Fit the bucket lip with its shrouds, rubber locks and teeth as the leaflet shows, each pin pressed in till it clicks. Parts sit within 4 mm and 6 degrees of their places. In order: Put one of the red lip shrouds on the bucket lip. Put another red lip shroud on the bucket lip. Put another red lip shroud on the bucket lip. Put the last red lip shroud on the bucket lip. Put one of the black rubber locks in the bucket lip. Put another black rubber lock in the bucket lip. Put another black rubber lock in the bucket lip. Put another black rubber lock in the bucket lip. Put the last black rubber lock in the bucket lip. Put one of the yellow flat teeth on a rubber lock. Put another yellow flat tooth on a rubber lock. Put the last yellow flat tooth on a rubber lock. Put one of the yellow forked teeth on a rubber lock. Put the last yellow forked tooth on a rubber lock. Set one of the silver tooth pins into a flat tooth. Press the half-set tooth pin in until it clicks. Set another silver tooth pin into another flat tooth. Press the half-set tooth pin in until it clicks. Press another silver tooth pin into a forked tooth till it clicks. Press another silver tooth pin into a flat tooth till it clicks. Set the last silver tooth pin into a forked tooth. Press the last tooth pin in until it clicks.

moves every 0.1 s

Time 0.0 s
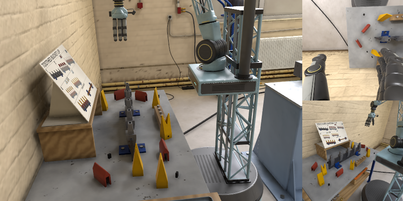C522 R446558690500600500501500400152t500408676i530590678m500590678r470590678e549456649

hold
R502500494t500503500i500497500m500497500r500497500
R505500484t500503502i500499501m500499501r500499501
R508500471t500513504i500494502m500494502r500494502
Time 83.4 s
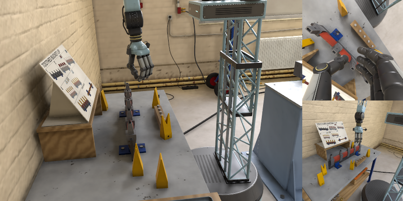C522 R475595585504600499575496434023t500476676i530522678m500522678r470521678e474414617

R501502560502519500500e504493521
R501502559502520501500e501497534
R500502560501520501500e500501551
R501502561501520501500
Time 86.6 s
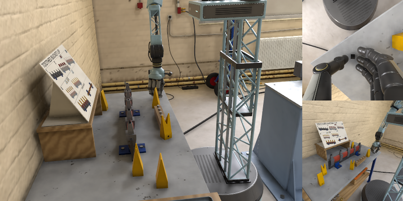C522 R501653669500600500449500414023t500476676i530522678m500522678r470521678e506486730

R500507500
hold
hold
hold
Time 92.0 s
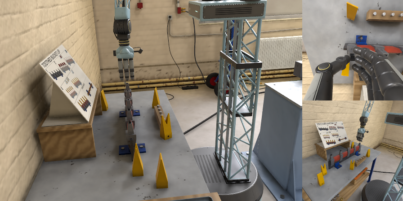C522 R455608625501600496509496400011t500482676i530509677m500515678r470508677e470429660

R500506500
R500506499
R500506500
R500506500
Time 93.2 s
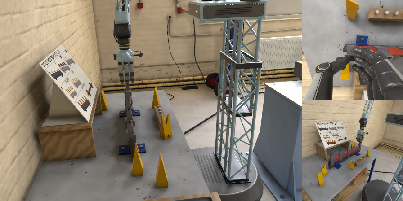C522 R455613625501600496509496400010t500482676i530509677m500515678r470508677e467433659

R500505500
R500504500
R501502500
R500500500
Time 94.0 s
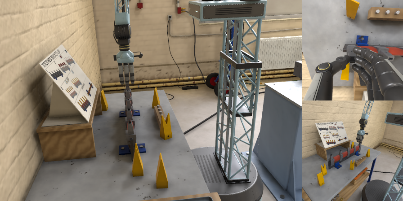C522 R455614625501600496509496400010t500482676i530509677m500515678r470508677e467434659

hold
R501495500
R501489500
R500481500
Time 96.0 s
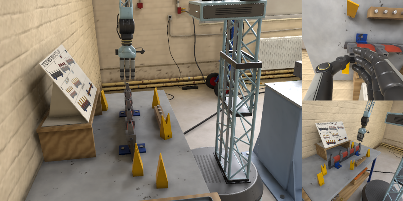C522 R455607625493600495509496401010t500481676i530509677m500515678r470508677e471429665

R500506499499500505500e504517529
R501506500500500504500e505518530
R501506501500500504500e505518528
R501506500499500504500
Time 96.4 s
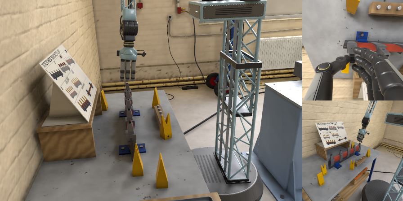C522 R455610625488599494510496401010t500481676i530509677m500515678r470508677e473436676

R500506500499500505500
R500506500
R500506500
R500506499500500501500
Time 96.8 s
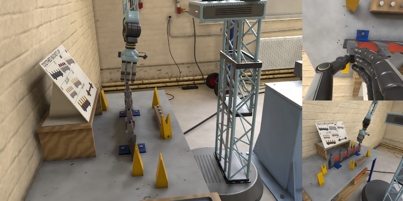C522 R455612625483598494510495401010t500481676i530509677m500515678r470508677e474442683

R500505499
R500504500
R500503501
hold
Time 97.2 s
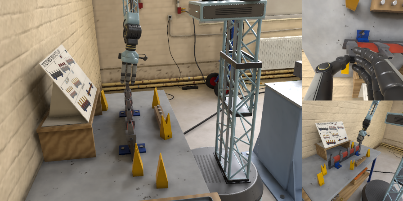C522 R455614625483598493510495401010t500481676i530509677m500515678r470508677e473444684

R500502500
R500502500
R500504500
R500500500t500503499m500497500
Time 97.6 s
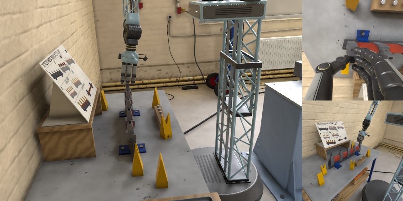C522 R455614625483598493510495401010t500481676i530509677m500515677r470508677e473445684

hold
hold
hold
hold
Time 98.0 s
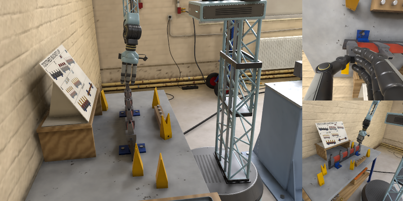C522 R455614625483598493510495401011t500482676i530509677m500515678r470508677e473444684

hold
R500500500
R500499500
R499498500
hold
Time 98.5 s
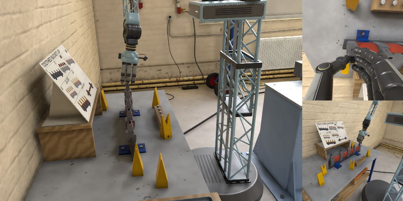C522 R455614625483598493510495401011t500482676i530509677m500516679r470508677e473444684

R499500500m500495498r500499500
R500501500
R500502500
R500502500
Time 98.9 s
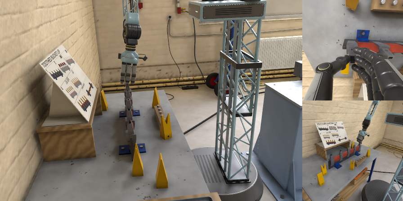C522 R455614625483598494510495401010t500482676i530509677m500515678r470507677e473444684

R500502500
R500500500
hold
hold
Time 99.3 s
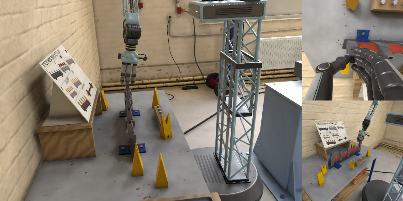C522 R455614625483598493510495401010t500482676i530509677m500515678r470507677e473444684

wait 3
R500500500
R500499500
R500498500
hold
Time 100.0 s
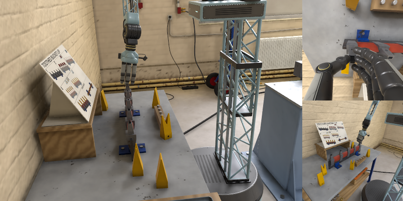C522 R455613625483598494510495401010t500482676i530509677m500515678r470507677e473444684

R499500500
hold
R499501500
R500502500
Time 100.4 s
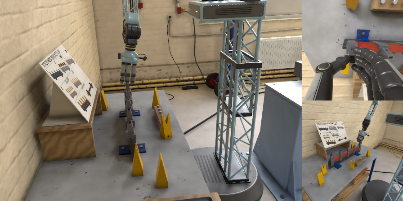C522 R455614625483598494510495401010t500482676i530509677m500515678r470507677e473444684

hold
R500503500
R500500500
hold
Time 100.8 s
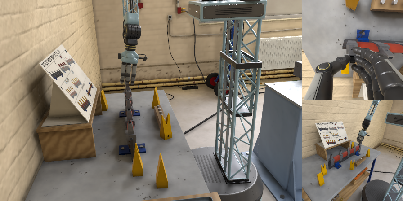C522 R455614625483598494510495401010t500482676i530509677m500515678r470507677e473444684

hold
hold
hold
hold
hold
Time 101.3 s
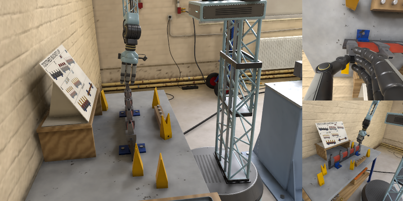C522 R455614625483598494510495401010t500482676i530509677m500515678r470507677e473444684

R501499500
R501498500
R502498500
R502500500
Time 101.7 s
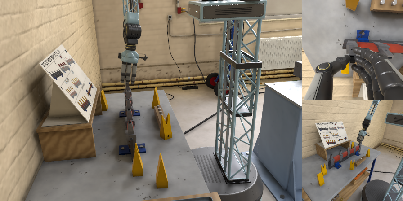C522 R455613625483598494510495401010t500482676i530509677m500515678r470507677e474444684

hold
R500502500
R500502500
R500502500
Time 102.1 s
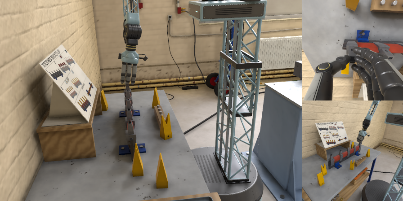C522 R455614625483598494510495401010t500482676i530509677m500515678r470507677e473444684

R500500500
hold
hold
hold
hold
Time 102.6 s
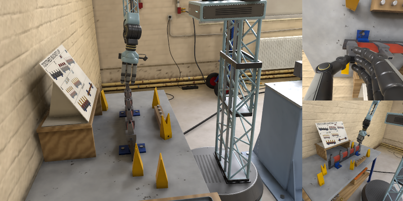C522 R455614625483598494510495401010t500482676i530509677m500515678r470507677e473444684

hold
hold
R500499499
R499499499
R498499499
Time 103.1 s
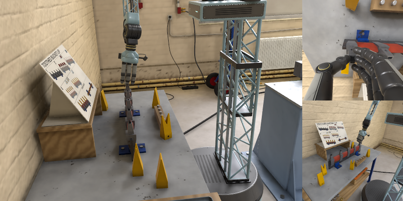C522 R455614625483598494510495401010t500482676i530509677m500515678r470507677e473444684

R498499500
R498500500
R499501500
R500502500
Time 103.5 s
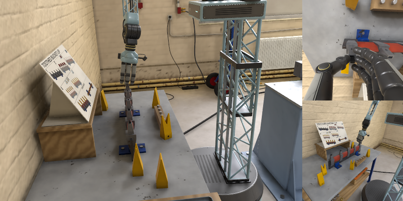C522 R454614625483598494510495401010t500482676i530509677m500515678r470507677e473444683

R500502500
R500502500
R500500500
hold
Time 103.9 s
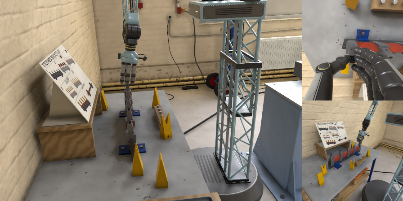C522 R454614625483598494510495401010t500482676i530509677m500515678r470507677e473444684

hold
hold
hold
hold
R500492500
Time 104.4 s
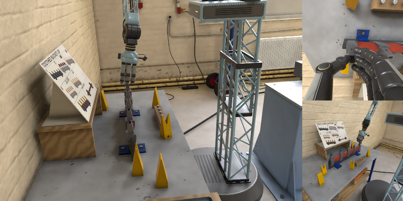C522 R455614625483598494510495401010t500482676i530509677m500515678r470507677e473444684

R500484500
R500478500
R501480499
R500487499
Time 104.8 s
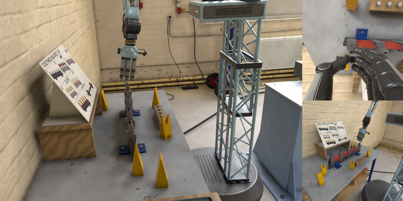C522 R455606625482598493510495401010t500482676i530509677m500515678r470507677e476436682

hold
hold
R500500501
hold
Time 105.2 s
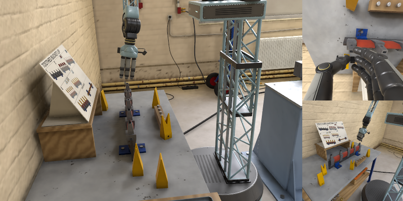C522 R455605625483598494510495401010t500482676i530509677m500515678r470507677e476435681

hold
hold
R500502500
R500505500
R500506500
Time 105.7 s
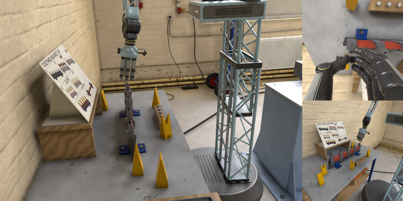C522 R455607625483598493510495401010t500482676i530509677m500515678r470507677e476436681

R500506500
R501506500499500500500
R501506500
R501506501
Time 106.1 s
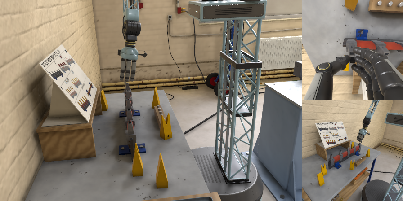C522 R455609625483598493510494401010t500482676i530509677m500515678r470507677e475439683

R501506500
R501506500500501499500
R501506500
R500506500
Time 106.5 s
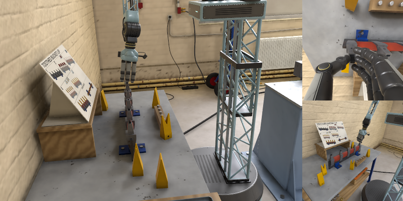C522 R455612625484598493509494401010t500482676i530509677m500515678r470507677e474441683

R500506500
R500505500
R500504500
R500503500
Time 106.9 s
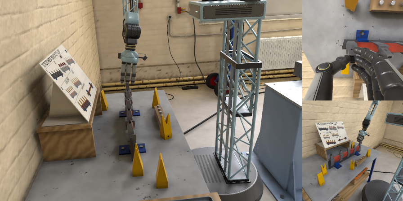C522 R455613625484598493509494401010t500482676i530509677m500515678r470507677e474444684

R500502500
R500502500
R500502500
R500504500
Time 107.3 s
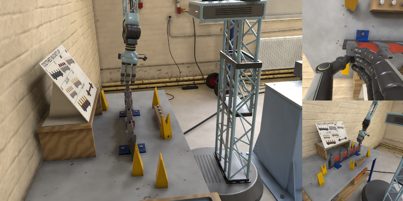C522 R455614625484598493509494401010t500482676i530509677m500515678r470507677e473444684

R500500500
hold
hold
hold
hold
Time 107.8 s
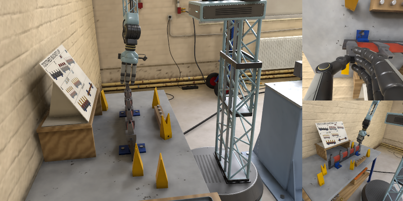C522 R455614625484598493509494401010t500482676i530509677m500515678r470507677e474444684

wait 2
R500499500
R500498499
hold
R499500499
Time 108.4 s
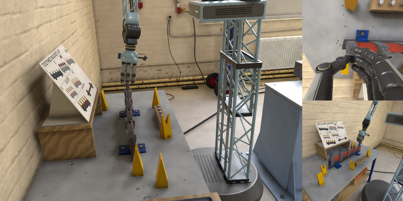C522 R455614625484598493509494401010t500482676i530509677m500515678r470507677e474444684

hold
R499501499
R500502499
hold
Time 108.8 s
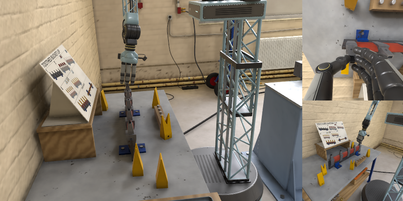C522 R455614625484598493509494401010t500482676i530509677m500515678r470507677e473444684

R500500500
hold
hold
hold
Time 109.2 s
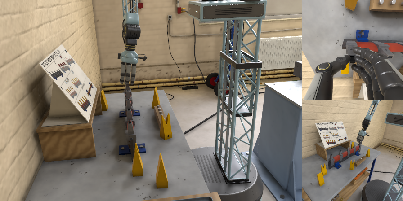C522 R455614625484598493509494401010t500482676i530509677m500515678r470507677e473444684

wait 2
R500500500
R500499500
R500498501
hold
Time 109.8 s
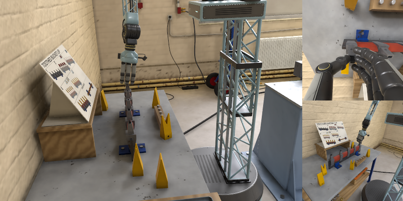C522 R455614625484598493509494401010t500482676i530509677m500515678r470507677e473444684

R500499502
R500501501
hold
R500502500
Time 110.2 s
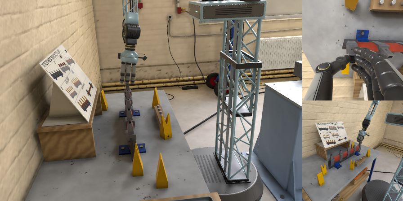C522 R455614625484598493509494401010t500482676i530509677m500515678r470507677e474444684

R500502500
R500503500
R500503500
R500500500
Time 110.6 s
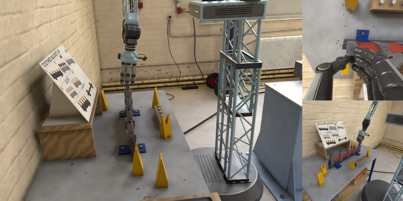C522 R455614625483598493509494401010t500482676i530509677m500515678r470507677e473444684

hold
R500500500
hold
hold
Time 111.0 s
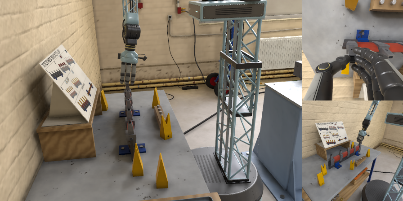C522 R455614625484598493509494401010t500482676i530509677m500515678r470507677e474444684

hold
hold
R501499500
R501498500
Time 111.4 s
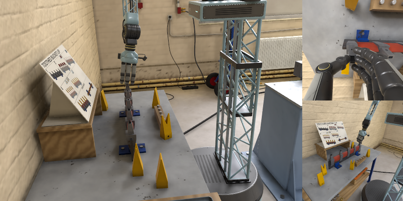C522 R455614625484598493509494401010t500482676i530509677m500515678r470507677e474444684

R502498499
R502500499
hold
R500502500
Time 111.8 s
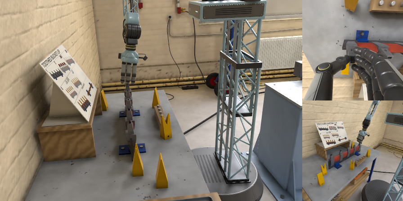C522 R455614625484598493509494401010t500482676i530509677m500515678r470507677e474444685

R500502500
hold
R500500500
hold
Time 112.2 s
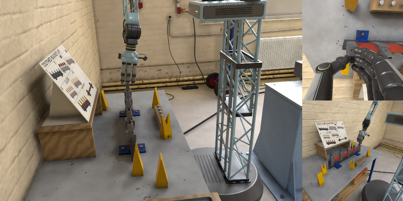C522 R455614625484598493509494401010t500482676i530509677m500515678r470507677e474444685

hold
hold
hold
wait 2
R500499499
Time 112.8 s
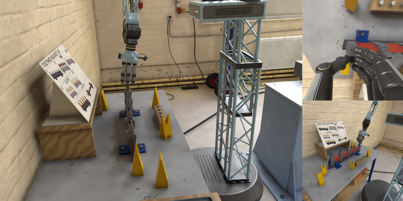C522 R455614625484598493509494401010t500482676i530509677m500515678r470507677e474444685

hold
R500499499
R499499499
R499500499
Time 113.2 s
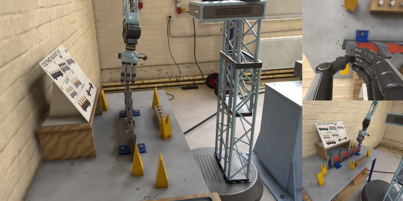C522 R455613625484598493509494401010t500482676i530509677m500515678r470507677e474444684

R500501499
R501502500
R500502500
R500503500
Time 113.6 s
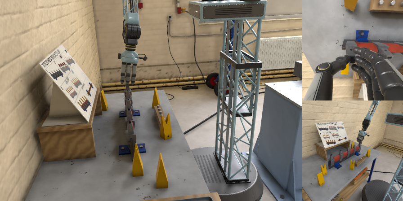C522 R455614625483598493509494401010t500482676i530509677m500515678r470507677e473444684

R500500500
hold
hold
hold
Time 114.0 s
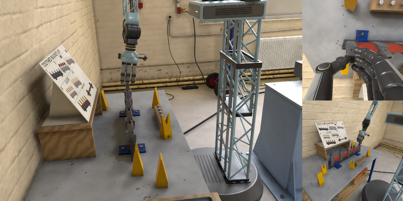C522 R455614625484598493509494401010t500482676i530509677m500515678r470507677e473444684

hold
hold
hold
R500501499
R500502499
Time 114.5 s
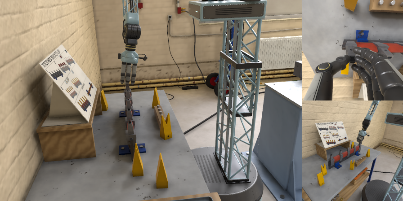C522 R455614625484598493509494401010t500482676i530509677m500515678r470507677e473444684

R500502500
R500500500
hold
hold
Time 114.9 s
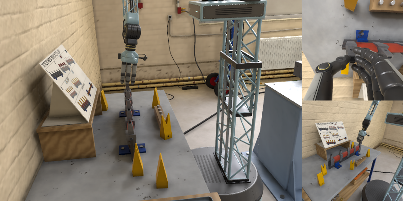C522 R455614625484598493509494401010t500482676i530509677m500515678r470507677e473444684

hold
hold
hold
R500492500
R500484500
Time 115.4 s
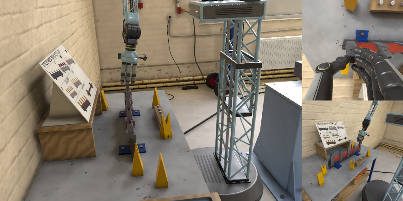C522 R455613625484598493509494401010t500482676i530509677m500515678r470507677e474443684

R500479500
R501481500
R500487500
hold
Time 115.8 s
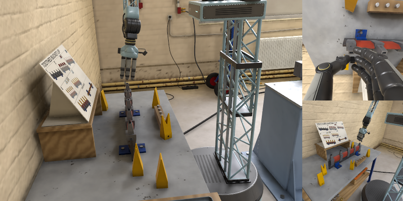C522 R455606625483598493509494401010t500482676i530509677m500515678r470507677e476435682

hold
hold
R500501500
R500504501
